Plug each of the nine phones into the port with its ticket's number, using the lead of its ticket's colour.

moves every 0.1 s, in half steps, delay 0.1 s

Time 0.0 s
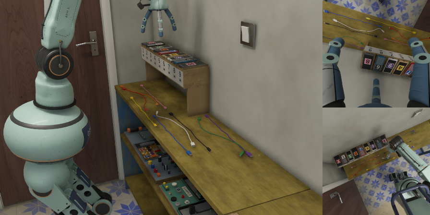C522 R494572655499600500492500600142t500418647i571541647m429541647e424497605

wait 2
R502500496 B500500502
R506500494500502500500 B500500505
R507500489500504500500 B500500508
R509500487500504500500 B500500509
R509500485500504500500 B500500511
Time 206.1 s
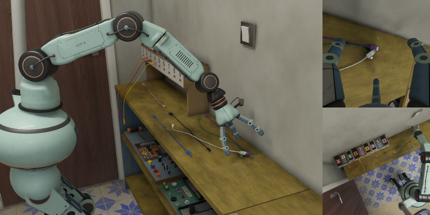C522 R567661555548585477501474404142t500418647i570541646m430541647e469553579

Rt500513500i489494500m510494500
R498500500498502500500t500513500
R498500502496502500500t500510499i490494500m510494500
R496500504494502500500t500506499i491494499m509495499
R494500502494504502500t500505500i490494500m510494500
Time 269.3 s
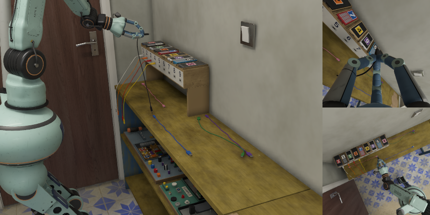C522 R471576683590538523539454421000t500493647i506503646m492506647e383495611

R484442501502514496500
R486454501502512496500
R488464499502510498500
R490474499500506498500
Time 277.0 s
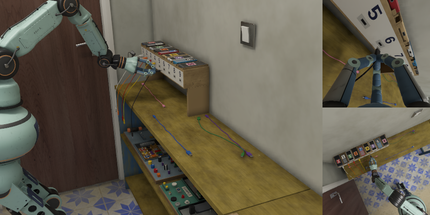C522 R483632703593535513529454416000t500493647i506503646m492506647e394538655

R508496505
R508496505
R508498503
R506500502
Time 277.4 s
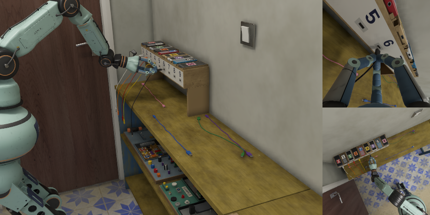C522 R485631704593534514529454416000t500493647i506503646m492506647e394539655

R506502502
R506502500
R506502500
R506502502
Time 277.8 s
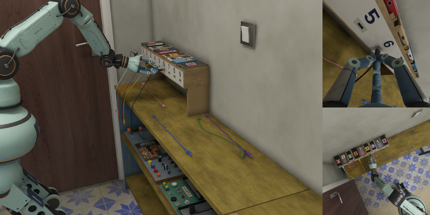C522 R486632704593534514529454416000t500493647i506503646m492506647e395540655

R506500502
R508500501
R510500503t500508496i491495495m509493495
R510500503t500509495i490494494m510493494
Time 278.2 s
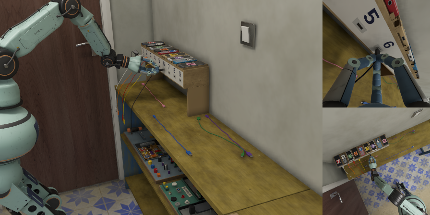C522 R487632704593534514529454416000t500493647i506503646m492506647e395540655

R512500505t500510495i489494493m511492493
R514500505i488493493m512492493
R514500505t500511494i487492492m513491492
R514500503t500512493i486492491m514490491
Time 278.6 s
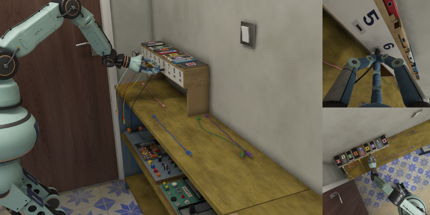C522 R488632705593534514529454416000t500493647i505503646m492506647e396541655

R512502503t500513493i486491490m515490490
R514502503t500514492i485491489m516489489
Ri484490489m517489489
hold
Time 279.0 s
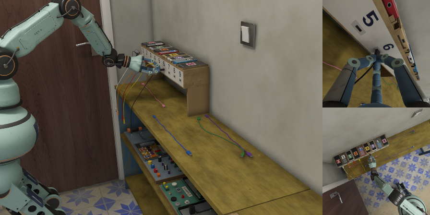C522 R488632705593534514529454416000t500493647i505503646m492506646e396541655

hold
R506502502t500512493i487492490m514490490
R500502498t500502497i497498496m505496496
Rt500491499i508504499m494502499
Rt500487500i512507501m490505500
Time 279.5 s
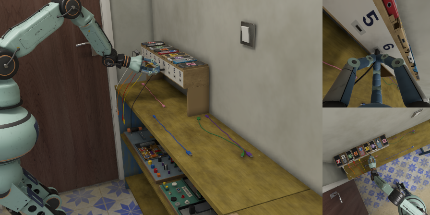C522 R488632705593534514529454416000t500492646i506503645m492505646e396541655

R498500500t500487501i513508502m490505501
R494496498t500494501i507504502
R488486495m498501501
R481474489
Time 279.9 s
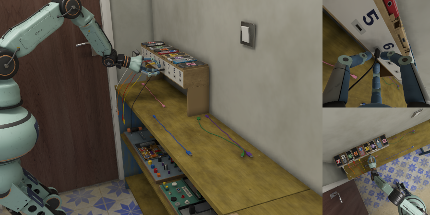C522 R487631704593534514529454416025t500479647i518510647m482510646e395539655

R469464484
R459456481
R449442479
R442432478
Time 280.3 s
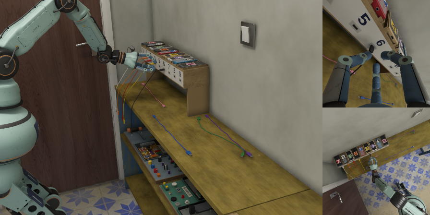C522 R480623701593534514529454416025t500479647i518510647m482510647e389528651

R449432479
R461438485500502500500
R479462491
hold
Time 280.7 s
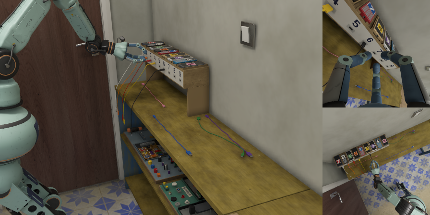C522 R470609697593534514529454416025t500480647i518510647m483510647e381517645

R500500500
hold
hold
Rt500492503i507504503m492504503
Rt500472506i525514505m475514505
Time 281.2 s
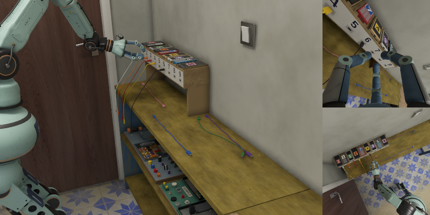C522 R470609697593534513529454416026t500479647i518510647m482510647e381517645

Rt500456503i542524502m458524502
Rt500452497i544526497m456525497
Ri531518494m469518494
Rt500481495i515509495
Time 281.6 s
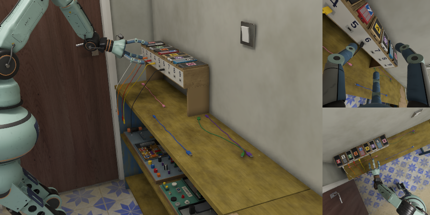C522 R470609697593534513529454416126t500429650i562536650m438535650e381517645

hold
hold
Rt500499500
Rt500507500i495497500m506497500
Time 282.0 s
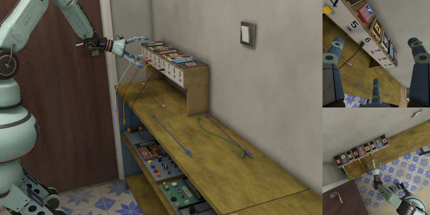C522 R470609697593534513529454416142t500417646i571541647m429541646e381517645

Rt500514500i490494500m511494500
Ri490494500m510494500
Rt500509500i491495500m510494500
Rt500506500i490495500m510494500
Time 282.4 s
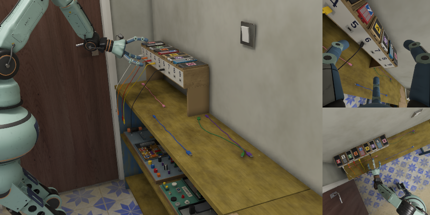C522 R470609697593534513529454416123t500430647i560535647m440535647e381517645

Rt500505500i490494500m510494500
Rt500505500i491494500m510494500
Rt500507500i491494500m510494500
Rt500508500i490494500m510494500
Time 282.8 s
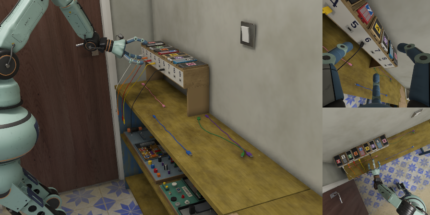C522 R470609697593534513529454416100t500438647i549528647m452527647e381517645

Rt500509500i490495499m510494497
Rt500509500i490494495m510494493
Rt500509500i489494490m511494488
Rt500508500i489494487m511494489
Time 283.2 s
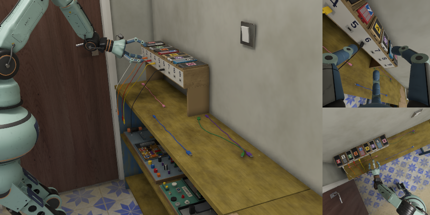C522 R470609697593534513529454416072t500449647i536521644m466520642e381517645

Rt500511493i490495491m510495493
Rt500512489i491495495m509495497
Rt500512487i491495498m505497499
Rt500511492i495497500m505497500
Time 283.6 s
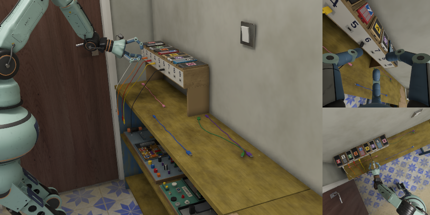C522 R470609697593534513529454416044t500464638i523514633m478513633e381517645

Rt500509496i496498500m503498500
Rt500507499
Rt500505500i499499500
Rt500504500
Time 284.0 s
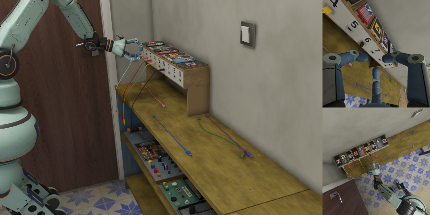C522 R470609697593534513529454416030t500475632i518511633m481511633e381517645

Rt500503499i499499499m502499499
Rt500504498i496497497m504497497
Rt500501500i498499499m502499499
Ri501501501m499501501
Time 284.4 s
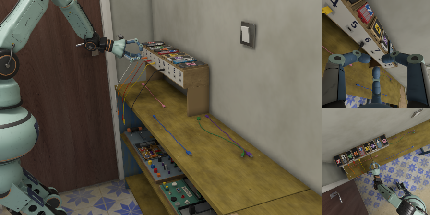C522 R470609697593534513529454416023t500479631i516509631m484509631e381517645

hold
Rt500500501
B501499500
B508495500
B519487500
R508502499500500500500 B531479500
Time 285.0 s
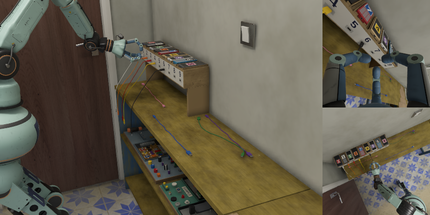C522 R471608697593534513529454416026t500479633i518511632m482510632e385517644

B539474500
B541473500
R500502500 B535476500
B525483500
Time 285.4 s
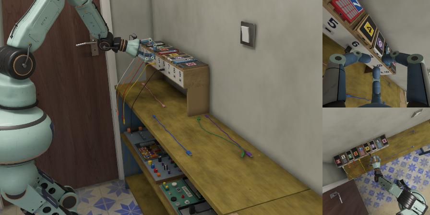C522 R492609694593534513529454416026t500479633i518511632m482510632e405517641

B512492500
hold
hold
hold
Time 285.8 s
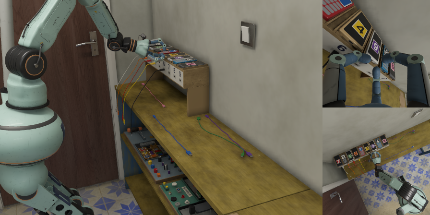C522 R498609693593534513529454416026t500479633i518511632m482511632e409518641

hold
hold
hold
hold
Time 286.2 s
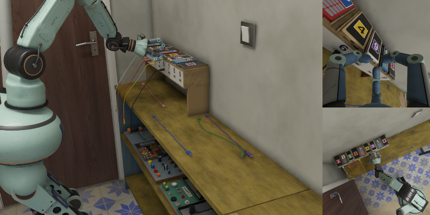C522 R497609693593534513529454416026t500479633i518511632m482511632e409517641

R490498497
R479494491
R463488484
R447484479
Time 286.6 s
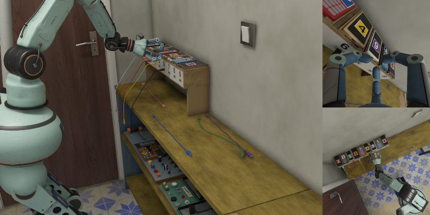C522 R494608692593534513529454416026t500479633i518511632m482511632e406515640

R432482472
R426482467498498502500
R435488462496492502500
R449498455494488504500
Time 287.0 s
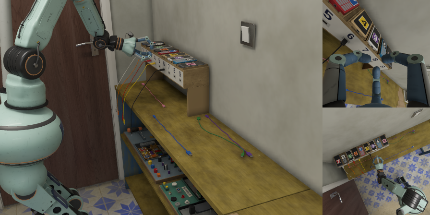C522 R480604686593534515530454417026t500479633i518511632m482511632e399507634

R471508454492484507500
R489518455493480509500
R505526454491478509500
R513528455489476509500
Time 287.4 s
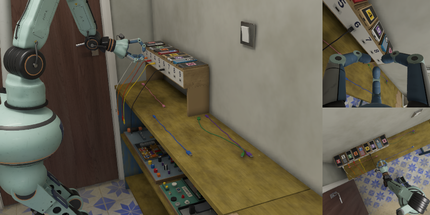C522 R474606676588540525543451424026t500479633i518511632m482511632e398503625

R517528457489476511500
R517528459491476511500
R515526461491478509500
R516526463491478509500
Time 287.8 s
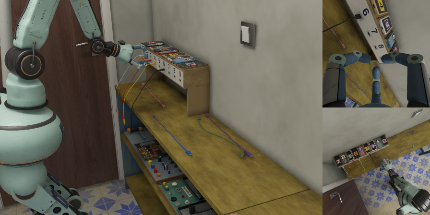C522 R477613667580548537559450437026t500479633i518511632m482511632e402503619

R514524465491478509500
R514524463490478507500
R514524465490480507500
R514524467491480509500
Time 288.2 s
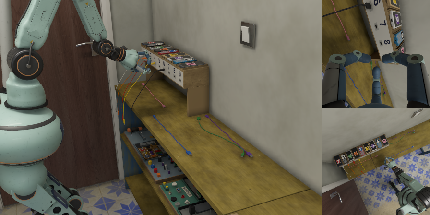C522 R480618659570555545571450451026t500479633i518511632m482511632e406503614

R514524467493480509500
R514522467492480507500
R514522467490480507500
R514522467490480507500
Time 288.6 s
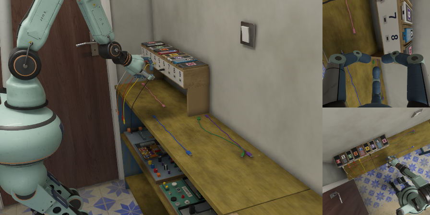C522 R483623652560561552580451465026t500479633i518511632m482511632e411505609

R514524467491480509500
R514524467493482509500
R514522467493482509500
R514524467490480507500
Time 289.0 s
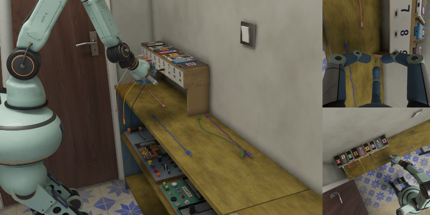C522 R485628645548568555587455480026t500479633i518511632m482511632e417508605

R516524465490478507500
R516524465491478509500
R516524465491478509500
R516528463491478509500
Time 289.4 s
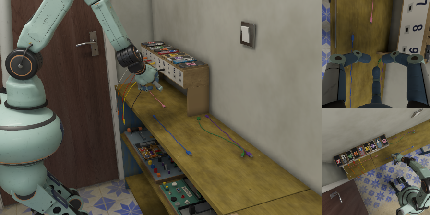C522 R488634638535574557591459497026t500479633i518511632m482511632e423512601

R517530459489476509500
R519528459489476509500
R521530460489474511500
R526534462489476511500
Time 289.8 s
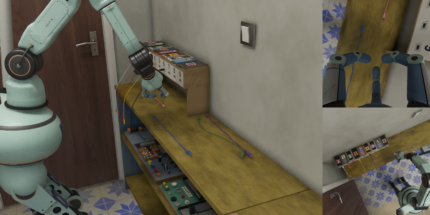C522 R492640629520580557593466516026t500479633i518511632m482511632e431519597

R534536472491480509500
R545534483492484507500
R556534498494488502500
R563534512496492500500
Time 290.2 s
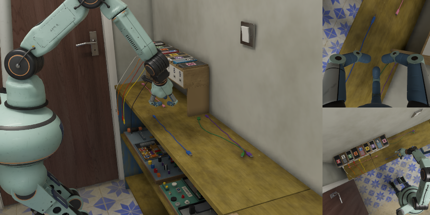C522 R500648624506584554591473532026t500479633i518511632m482511632e440530595

R570532521
R576532527500500500500
R576532529
R576532529
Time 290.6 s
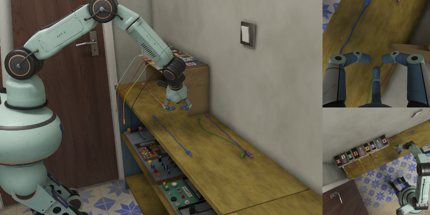C522 R515655628504585553590474534026t500479633i518511632m482511632e449545597

R572530529
R566528528
R556524522
R545518515
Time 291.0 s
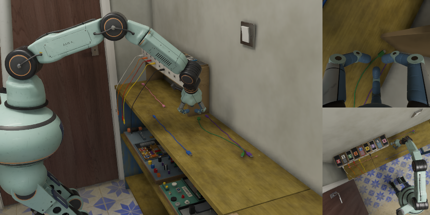C522 R530662634504585553590474535026t500479633i518511632m482511632e455561599

R531514512
R518508507
R508504503
hold
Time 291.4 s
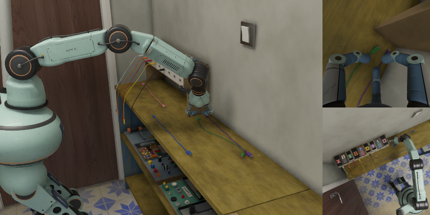C522 R536664636505585553590474534026t500479633i518511632m482511632e456569600

hold
hold
R500504504
R499508508
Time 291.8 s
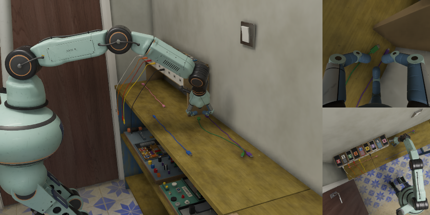C522 R536664636505585553590474534026t500479633i518511632m482511632e456569600

R499516514
R497522518
R497528522
R500528524
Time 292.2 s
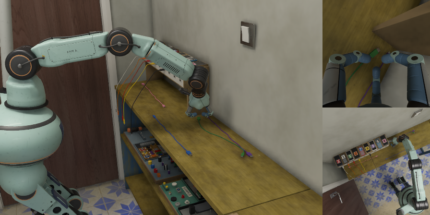C522 R535669640505585553590474534026t500479633i518511632m482511632e457572602

R499528520
R499522516
R499516508
R498514504
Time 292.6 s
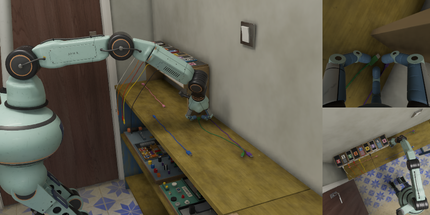C522 R535674644505585553590474534026t500479633i518511632m482511632e457576604

R500508500
R500504500
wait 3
Rt500505500i496497500m504497500
hold
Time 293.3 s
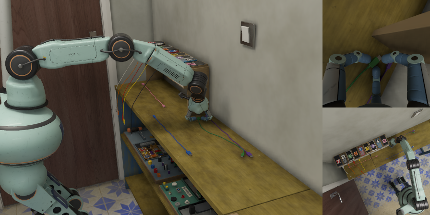C522 R535675644505585553590474534024t500480633i517510633m483510633e457577604

Rt500505500i496497500m504497500
R502502500t500504500i496498500m504498500
Rt500499500i496498500m500500499
Ri496498500
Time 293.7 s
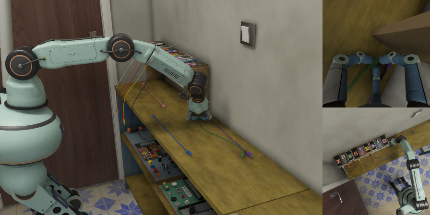C522 R535675644505585553590474534015t500484633i512507633m486509633e457577604

Ri496498500m499499500
Ri496498500
Ri496497500
Ri496497500
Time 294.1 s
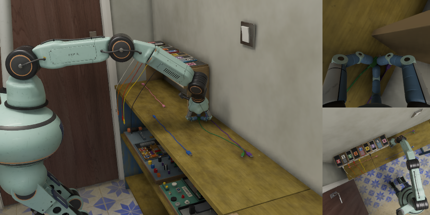C522 R535675644505585553590474534012t500483632i508504633m485509633e457577604

Rt500501500i499500499m501499499
Rt500503499i498499497m504497497
Ri497499497m505497497
Rt500504498i497498498
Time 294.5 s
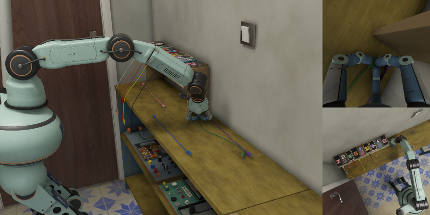C522 R535675644505585553590474534009t500484632i505503631m487509632e457577604

Rt500502499i499500500m503497499
R500502500i501500501m501497499
hold
hold
